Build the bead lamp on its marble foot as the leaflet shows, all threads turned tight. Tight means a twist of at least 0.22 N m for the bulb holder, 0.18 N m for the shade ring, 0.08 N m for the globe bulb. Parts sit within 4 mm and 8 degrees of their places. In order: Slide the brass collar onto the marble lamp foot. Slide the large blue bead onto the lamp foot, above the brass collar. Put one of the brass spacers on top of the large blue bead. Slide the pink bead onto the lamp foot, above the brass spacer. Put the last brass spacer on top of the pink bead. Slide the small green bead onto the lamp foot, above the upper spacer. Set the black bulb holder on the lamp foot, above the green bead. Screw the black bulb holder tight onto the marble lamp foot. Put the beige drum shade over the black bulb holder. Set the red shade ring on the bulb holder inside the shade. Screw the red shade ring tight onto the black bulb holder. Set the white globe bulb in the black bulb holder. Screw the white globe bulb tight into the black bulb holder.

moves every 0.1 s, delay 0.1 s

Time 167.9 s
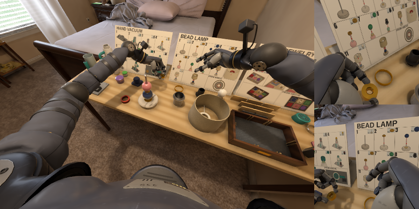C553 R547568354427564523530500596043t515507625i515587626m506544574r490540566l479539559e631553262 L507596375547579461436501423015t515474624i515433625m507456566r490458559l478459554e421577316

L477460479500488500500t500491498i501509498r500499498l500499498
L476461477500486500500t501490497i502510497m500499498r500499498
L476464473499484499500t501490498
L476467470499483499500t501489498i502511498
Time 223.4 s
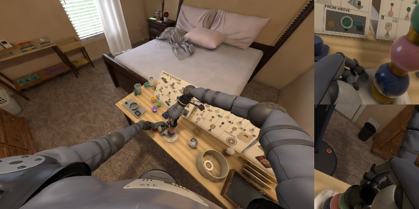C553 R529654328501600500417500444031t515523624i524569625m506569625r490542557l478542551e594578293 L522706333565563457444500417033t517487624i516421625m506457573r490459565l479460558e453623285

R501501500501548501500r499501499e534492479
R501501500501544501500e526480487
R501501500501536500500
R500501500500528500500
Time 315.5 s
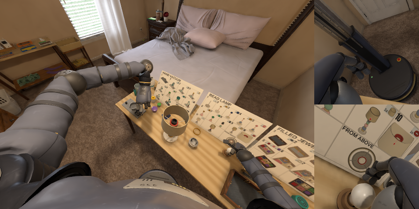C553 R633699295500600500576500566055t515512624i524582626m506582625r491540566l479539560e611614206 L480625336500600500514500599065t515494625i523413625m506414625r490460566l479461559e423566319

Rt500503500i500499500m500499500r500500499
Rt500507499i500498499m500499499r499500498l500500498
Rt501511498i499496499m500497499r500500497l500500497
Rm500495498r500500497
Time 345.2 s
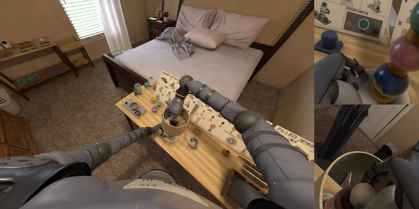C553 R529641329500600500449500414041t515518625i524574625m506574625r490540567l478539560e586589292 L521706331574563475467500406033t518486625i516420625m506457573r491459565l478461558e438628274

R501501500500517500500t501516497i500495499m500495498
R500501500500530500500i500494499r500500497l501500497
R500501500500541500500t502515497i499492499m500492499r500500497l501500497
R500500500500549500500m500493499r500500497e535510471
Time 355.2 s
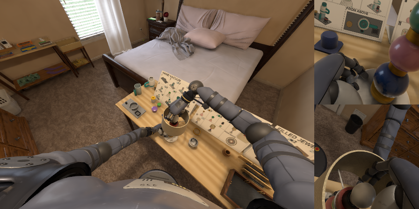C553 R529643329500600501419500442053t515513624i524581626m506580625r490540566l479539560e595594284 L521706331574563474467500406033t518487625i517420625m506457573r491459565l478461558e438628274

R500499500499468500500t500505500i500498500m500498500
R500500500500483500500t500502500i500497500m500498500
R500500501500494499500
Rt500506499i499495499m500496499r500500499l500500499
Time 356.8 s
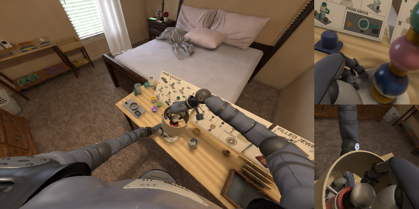C553 R529642328500600499403501522038t515520624i524573625m506573625r490541558l479540553e608599270 L521706331574563474467500406033t518487625i517420625m506457573r491459565l478461558e438628274

R500501500500552500500
R499501500500552500500r500502499l500501499
R499500501501544500500
R499500501501534499500
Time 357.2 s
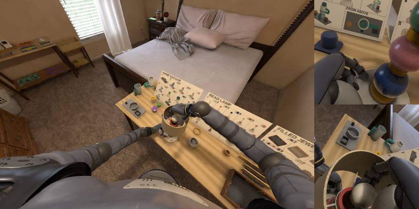C553 R529643328500600499446500584038t514520624i524573625m506573625r490542556l478541551e605610260 L521706331574563474467500406033t518487625i517420625m506457573r491459565l478461558e438628274

R499500501500527499500
R500500501500526499500
R500500501500526499500t504514497
R499500501500525499500
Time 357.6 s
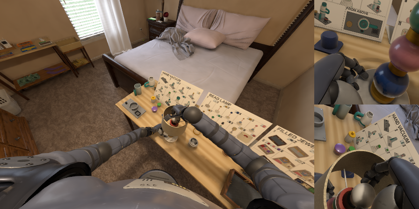C553 R529643328499600500488500599038t514520624i524573625m506573625r490543555l478542550e596617259 L521706331574563474467500406033t518487625i517420625m506457573r491459565l478461558e438628274

R499500501500525499500
R500500500500526499500
R500500501500526499500
R499500501500525499500e476504509
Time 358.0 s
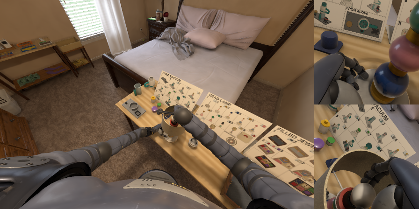C553 R529643328499600500526500597038t514520624i524573625m506573625r490543555l478542550e585622259 L521706331574563474467500406033t518487625i517420625m506457573r491459565l478461558e438628274

R500500500500517499500t508514498m499493498
R500500501500507500500
Rt512514498
R499499501
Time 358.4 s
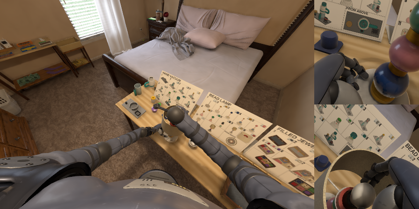C553 R529643328499600500548500588037t510520624i524573625m506573625r490543555l478542550e578623261 L521706331574563474467500406034t518487625i517419625m506457573r491459565l478461558e438628274

R499499501500501499500t510512498i499494499m500495498
Rt504505500i499497500m500498500
Rt499499500i500501500m500501500
Rt499498500i500502500m500502500
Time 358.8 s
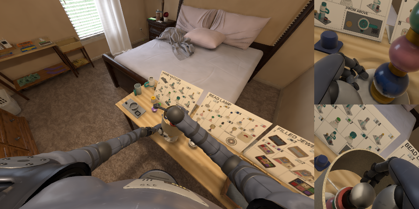C553 R529643328500600500549500587038t511520624i524573625m506573625r490543555l478542550e578623261 L521706331573563474467500406034t518487625i517419625m506457573r491459565l478461558e438628275

R499500501t500497500i500503500m500503500
Rt501496500i500504500m500504500
Rt503495500i500506500m500506500r500498504l500499503
Rt504496500r500499503
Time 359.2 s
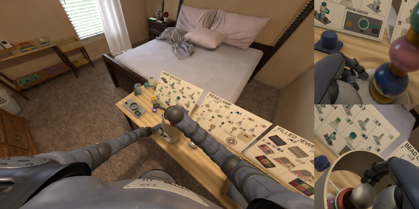C553 R529643328500600500549500587045t510516624i524576626m506576625r490543555l478542550e578623261 L521706331574563474467500406034t518487625i517419625m506457573r491459565l478461558e438628274

Rr500498507l501498506
Rt502499501i499501500r500499504l500499503
hold
Rt501500500r500500502l500500502
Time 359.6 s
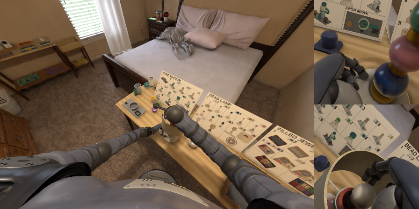C553 R529643328500600500549500587053t514512624i524581626m506581625r490541562l478540556e578623261 L521706331574563474467500406034t518487625i517419625m506457573r491459565l478461558e438628275

hold
Rr500500502
Rt501500500r500500502l501500502
hold
R500495501500497500500r500500502e504496504 L499499500
R500488501500494500500l500499501e507494506 L497493501
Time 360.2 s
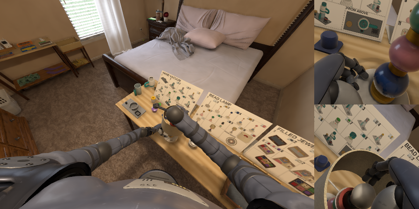C553 R529643328500600500549500587053t515513624i523581626m506581625r490541565l479540559e578623261 L521706331574563474467500406034t518487625i516419625m506457573r491459565l478461558e438628274

R500479500500486500500e513492507 L489489504
R501472499500477500500e521489507 L479489507t499502499m500500501r500500501l501500501
R509470497501481502500e525489502 L470491508
R519472493502491506500 L465491509t500501500
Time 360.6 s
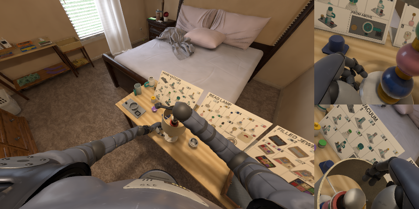C553 R530633328500600501526499597053t515513624i523581626m506581625r490541566l478539560e584620264 L515702333573563474467500406039t515490624i515416625m506457574r491460566l479461559e430626275

R534479488504502510500 L458493505
R547488484505510513500 L453494499e467492492
R553495481506514515500 L450496495e467491489
R554498479507515516500 L449496493
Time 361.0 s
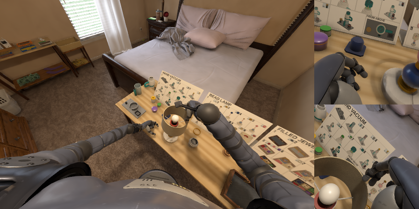C553 R545625323484598508532498595053t515513624i523581626m506581625r490541566l478539560e597618254 L496700334573563474467500406039t515491624i515416625m506457574r491459566l479461559e418623273

R553501479508515515500 L449496493
R552504480508514515500 L450496494
R552507480508514514500 L451497495
R552508479508514514500 L453497495
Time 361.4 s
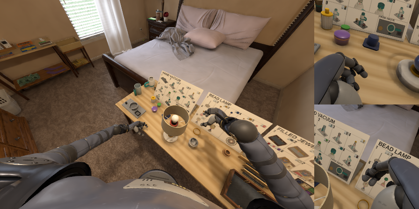C553 R568625315465590524552497585053t515513624i523581626m506581625r490541566l478539560e613614224 L473698332573563475467500406039t515491624i515416625m506457574r491459566l479461559e405619268

R551509479508513513500 L463497496
R550511479508514512500 L475498497
R551511479507515509500 L488499499
R551510478506515507500
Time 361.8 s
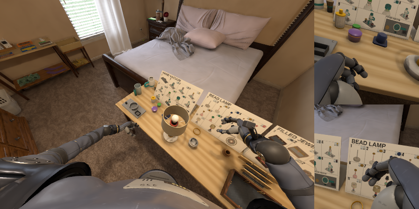C553 R589629307455579543569500573053t515513624i523581626m506581625r490541566l478539560e616604194 L459697330573563474467500406039t515491625i515416625m506457574r491459566l479461559e399616264

R550510478506516505500e478493462
R550509478506517504500e477497470
R548507479506516504500e477500477
R546505480506515504500
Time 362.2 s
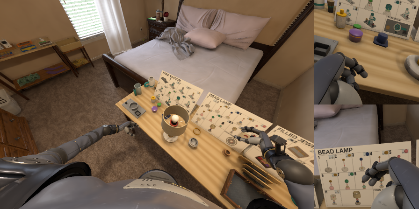C553 R612632298462571559584500554053t515513624i523581626m506581625r490541566l478539560e607600177 L459696330573563474467500406039t515491624i515416625m506457574r491459566l479461559e398616264

R536504485505512503500
R524503490504508502500 L500500500
R513501495503504501500
R505500498501502500500
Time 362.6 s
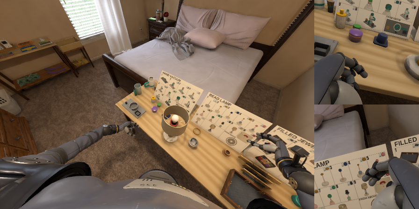C553 R626633293468565570591500541053t515513624i523581626m506581625r490541566l478539560e600601171 L459697330573563474467500406039t515491625i515416625m506457574r491459566l479461559e398616264

hold
hold
hold
hold
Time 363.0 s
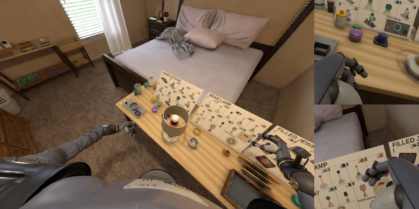C553 R626633292469564570592500540053t515513624i523581626m506581625r490541566l478539560e600601170 L459697330573563474467500406039t515491625i515416625m506457574r491459566l479461559e398616264

hold
hold
hold
hold
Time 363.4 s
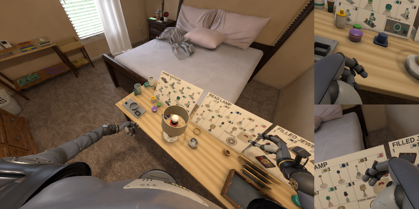C553 R626633292469564570592500540053t515513624i523581626m506581625r490541566l478539560e599601170 L459697330573563474467500406039t515491625i515416625m506457574r491459566l479461559e398616264

hold
hold
hold
hold
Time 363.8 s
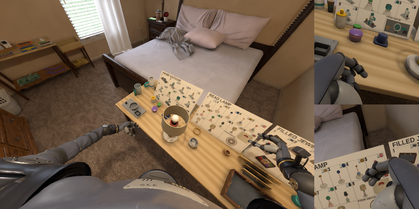C553 R626633292469564570592500540053t515513624i523581626m506581625r490541566l478539560e599601170 L459697330573563474467500406039t515491624i515416625m506457574r491459566l479461559e398616264

done
